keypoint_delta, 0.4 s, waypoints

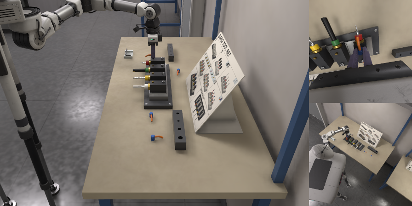R -10 634 1339, 1 100 1, -1 -1 100, 15. Base. Camera 1610, 0 57 82, 100 0 0

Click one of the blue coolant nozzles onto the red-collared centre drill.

R499506500500499516501500486 B500500500
